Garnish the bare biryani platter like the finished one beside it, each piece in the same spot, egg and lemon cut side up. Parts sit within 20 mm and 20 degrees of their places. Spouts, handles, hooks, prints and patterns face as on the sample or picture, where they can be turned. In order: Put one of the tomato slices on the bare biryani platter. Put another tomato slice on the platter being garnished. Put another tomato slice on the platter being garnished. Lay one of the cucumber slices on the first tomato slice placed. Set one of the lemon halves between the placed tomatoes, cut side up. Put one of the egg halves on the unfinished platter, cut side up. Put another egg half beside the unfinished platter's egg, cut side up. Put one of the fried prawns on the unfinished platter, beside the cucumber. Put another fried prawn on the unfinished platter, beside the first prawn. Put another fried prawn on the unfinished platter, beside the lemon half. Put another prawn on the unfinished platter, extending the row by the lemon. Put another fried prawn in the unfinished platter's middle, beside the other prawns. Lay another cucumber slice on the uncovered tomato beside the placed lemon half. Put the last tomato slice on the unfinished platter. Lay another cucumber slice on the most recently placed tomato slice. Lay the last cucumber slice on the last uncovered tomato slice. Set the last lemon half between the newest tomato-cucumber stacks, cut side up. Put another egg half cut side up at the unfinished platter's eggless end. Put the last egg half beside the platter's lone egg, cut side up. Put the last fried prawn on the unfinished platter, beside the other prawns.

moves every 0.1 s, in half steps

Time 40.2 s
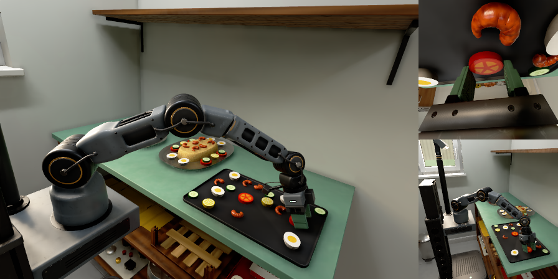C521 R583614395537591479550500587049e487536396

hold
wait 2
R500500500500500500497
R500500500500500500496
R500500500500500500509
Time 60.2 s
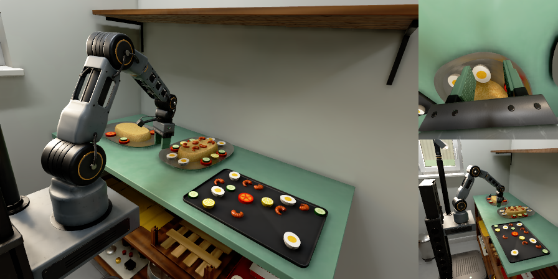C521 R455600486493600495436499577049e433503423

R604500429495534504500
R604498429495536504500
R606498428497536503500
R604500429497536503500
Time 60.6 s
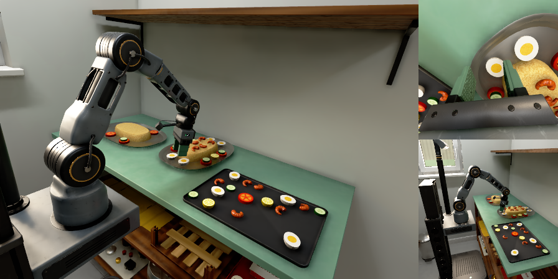C521 R477600471488599495457499590049e442503418

R604502429498534505500
R605500431498534505500
R607500430498534505500
R605500431498534505500
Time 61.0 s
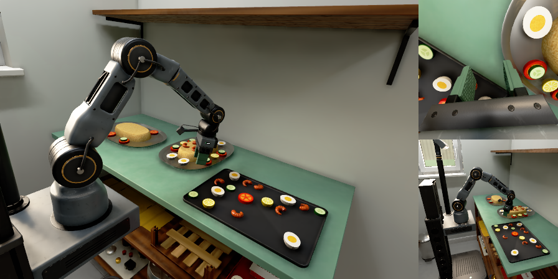C521 R501600455482598498484499599049e452506413

R605500431498532505500
R604500429498532505500
R606500428500530504500
R605502431499528503500
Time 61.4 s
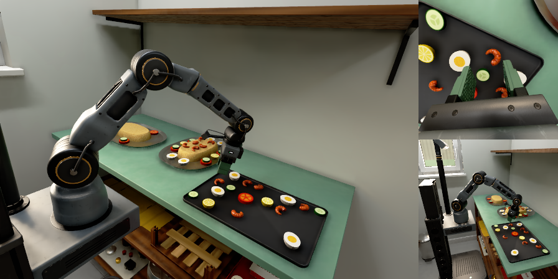C521 R520599442478598501504500600049e465512409

R605502431499526503500
R603504431499526503500
R602508430502524504500
R598514434501520502500
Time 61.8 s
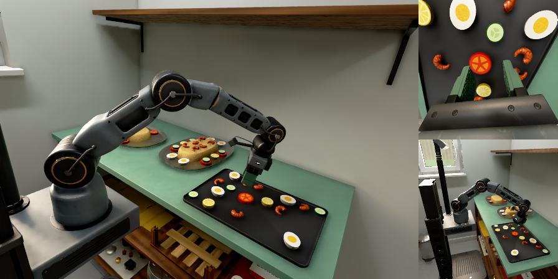C521 R542600427476597505523500597049e479525403

R585522444501516502500
R560526461500510500500
R535528476500506500500
R516518491
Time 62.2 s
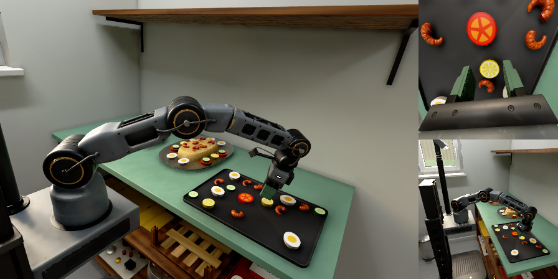C521 R558605416475597509533500594049e488539399

R506508498500502500500
hold
hold
R495516504
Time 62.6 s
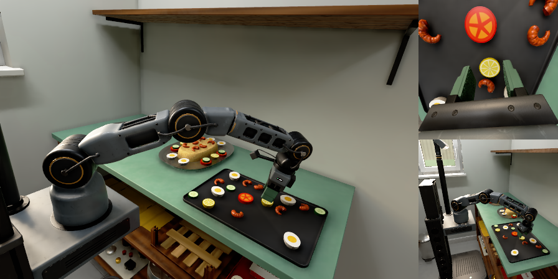C521 R558606416475597509534500594049e489541399

R492532506500500500497
R492534506
R494522502
R496510502
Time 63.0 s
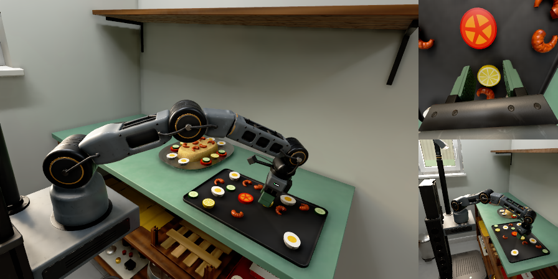C521 R557612417475597509534500594046e489541399

R498504501500500500497
hold
R500500500500500500497
hold
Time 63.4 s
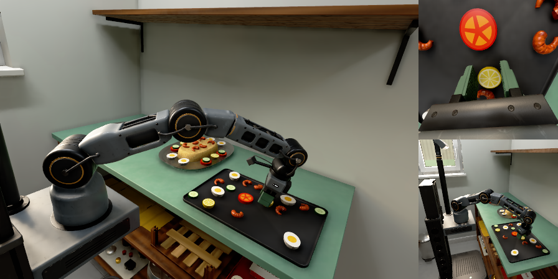C521 R557612417475597509534500594040e489541399

R500500500500500500497
hold
hold
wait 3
R498482501
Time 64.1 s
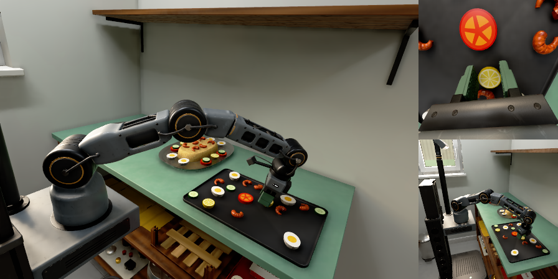C521 R557612417475597509534500594038e489541399

R493464505500498500500
R469450520500494500500
R442450538500488500500
R415460556500484500500
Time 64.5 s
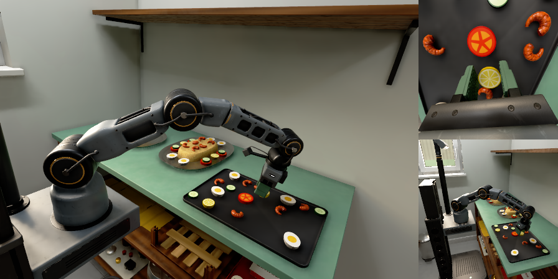C521 R551604421475597508530500595038e484532401

R402476566500480500500
R397490569500476500500
R397496569500474500500
R395498569500472500500
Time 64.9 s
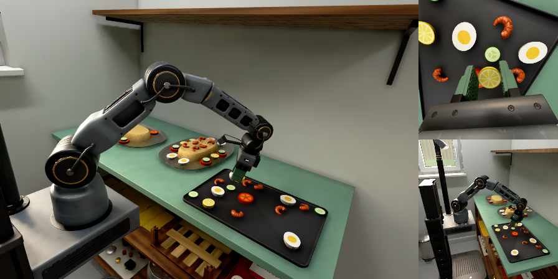C521 R533601433475597504516500599038e470517407

R395500569501472502500
R395500569501470502500
R397500569500468500500
R397500569498466501500
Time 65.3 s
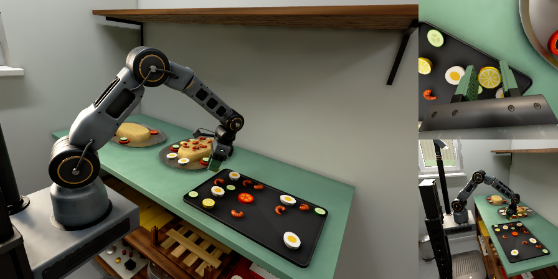C521 R508601449475597498492500600038e458509412

R397500569499466503500
R398500570501466502500
R398498570501464502500
R397498569500464500500
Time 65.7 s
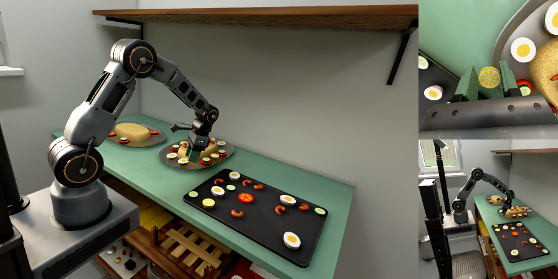C521 R486601463476597491468500595038e448506418

R397500569500464500500
R399500568501464502500
R398500570501462502500
R398500570501462502500
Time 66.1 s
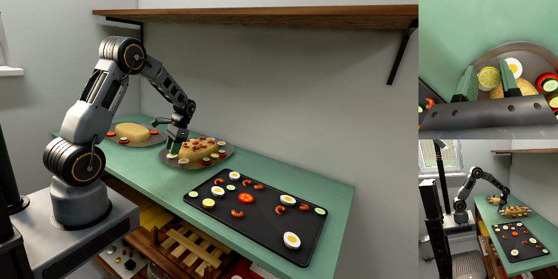C521 R465600477479597485444500583038e439505424

R398500570500464500500
R398500570500466500500
R398500570501466502500
R399500570501466502500
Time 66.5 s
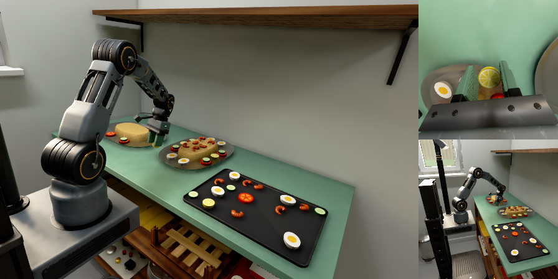C521 R443601491483597480425501566038e431508432

R399500570501466502500
R398500570500468500500
R398502570500470500500
R398502572501472502500
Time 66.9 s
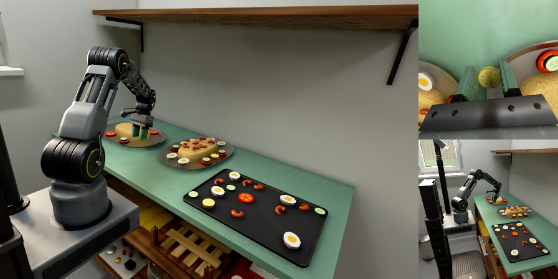C521 R422600505489597476412501547038e422514442

R398500572501474502500
R396500573501474502500
R399500570502476499500
R406502565503480501500
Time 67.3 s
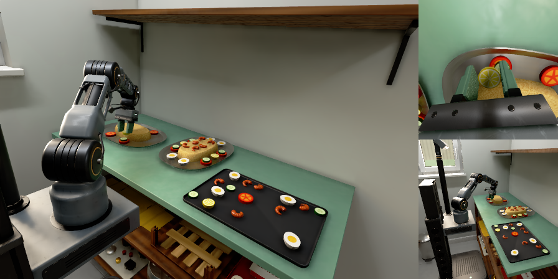C521 R403600518492596475405500531038e412526452

R416502558501484502500
R435502546501490502500
R455500532500494500500
R479498516
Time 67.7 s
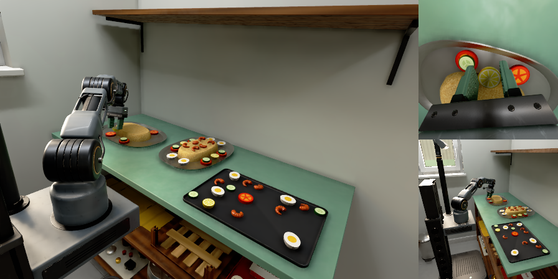C521 R386600529495597474402500521038e405541460

hold
R500500500
hold
R501502502
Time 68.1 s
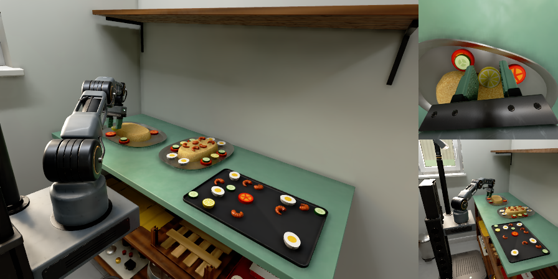C521 R385601530495597474402500521038e404542460

R503516501
R503534501
R503544501
R502542499
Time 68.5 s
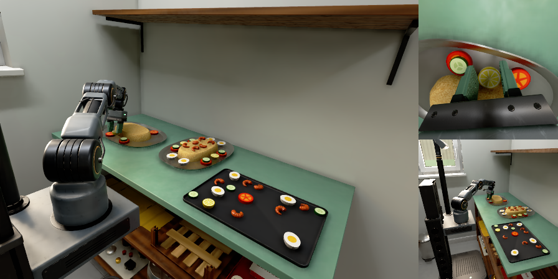C521 R386606530495596474402500521038e404544461

R502532499
R500524500
R500514500
R500506500500498500509
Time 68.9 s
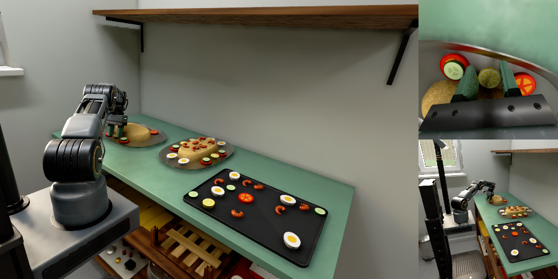C521 R386612530495597474402500521038e404546462

hold
R500500500500500500500
hold
hold
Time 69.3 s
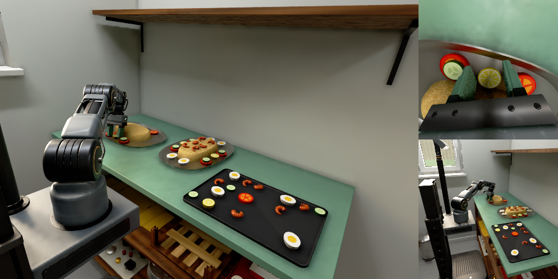C521 R386612530495597474402500520047e404546462

R500500500
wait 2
R502480499
R505458496500502500500
R526438484502506499500
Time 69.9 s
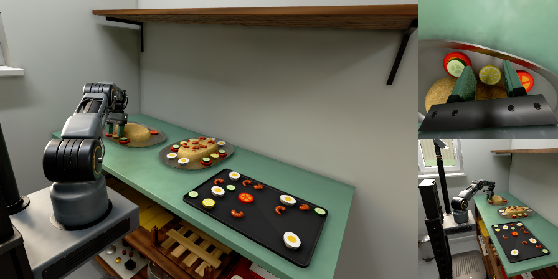C521 R386608530495597474402500521047e404544461

R551432472504512500505
R581440456506518499500
R600460444506522498500
R610482437506524498500
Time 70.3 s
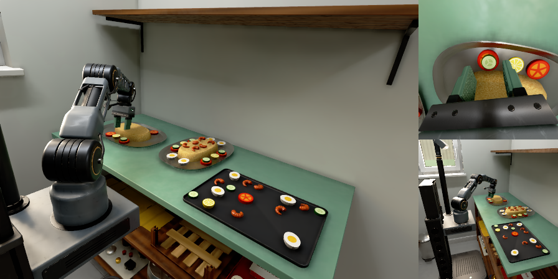C521 R401597522493597479405500532047e412525451

R611494435506526498500
R611500435505528496500
R612500436507530495500
R615500437507530495500
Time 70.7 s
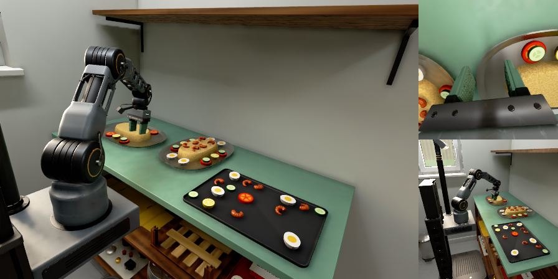C521 R424596508491598485413500550052e422512439

R614502436507532495500
R612502436506534493500
R612502436506536493500
R615500437508536492500
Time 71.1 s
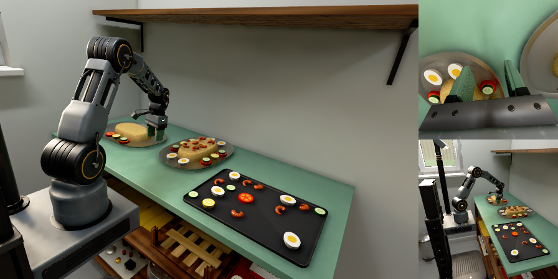C521 R444596497492599491426500567052e430505429

R615502437507536491500
R614502436504536489500
R614502436504538489500
R615500437505540491500
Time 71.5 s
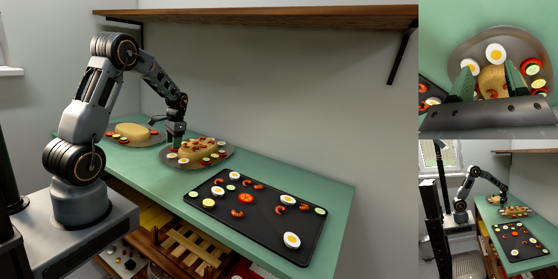C521 R471597482497600498449500586052e437502421

R615500437504538489500
R616500437502538488500
R615498437502538488500
R616498437502538488500
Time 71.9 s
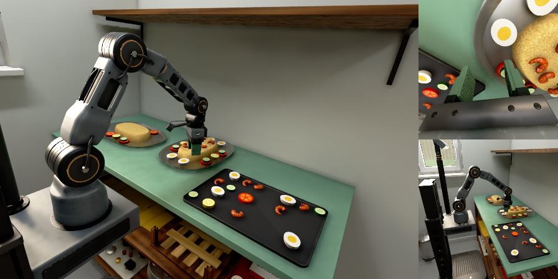C521 R492597470503600501471500596052e444503416

R616498435502538488500
R616500435502538488500
R616500435500536489500
R616498437498536490500
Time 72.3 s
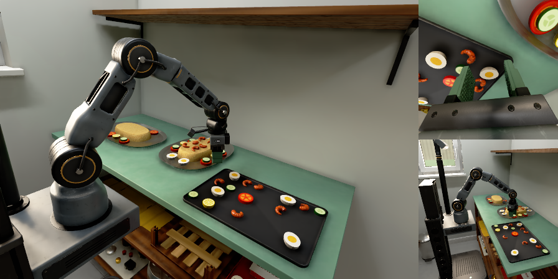C521 R515597457510599501498500600052e453506413

R616498437498534490500
R616500435498532490500
R617500434498532490500
R616500435498530490500
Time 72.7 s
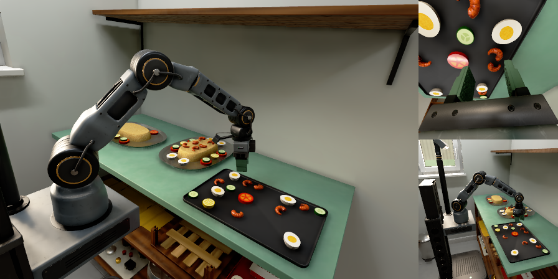C521 R542596442517599496525500597052e464513410

R616502435496528491500
R614510436497526493500
R612518436497524493500
R605530440497522493500
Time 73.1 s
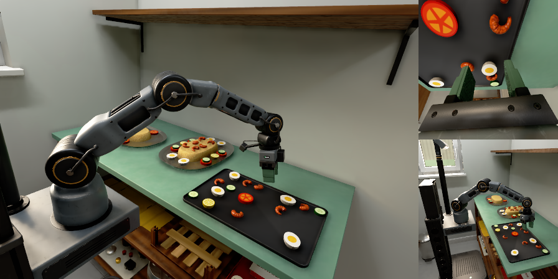C521 R563597430520598491541500591052e478526407

R588540451498518494500
R560546468498512496500
R532542484498508496500
R512526497
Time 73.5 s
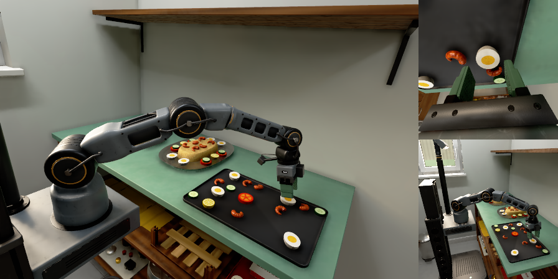C521 R579606420522597487552500585052e488541406

hold
R501502502
hold
R500504500
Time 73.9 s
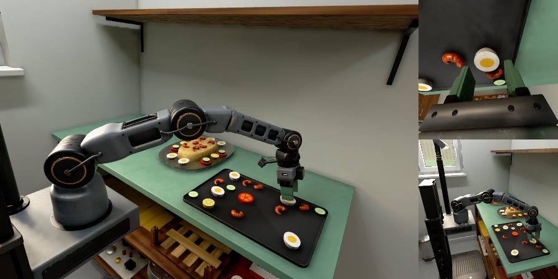C521 R579607420522597487552500585052e488542406

R503516497
R507530495500500500497
R508532494
R505524496500500500496
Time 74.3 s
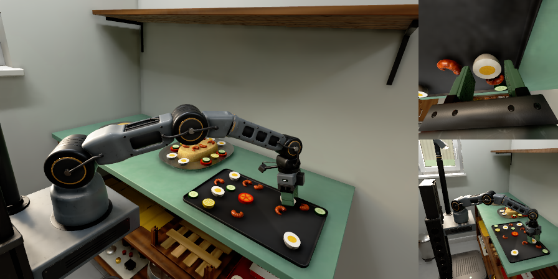C521 R581613419522597487552500585049e489546406

hold
R500504500500500500497
R501500502
R501500502500500500497
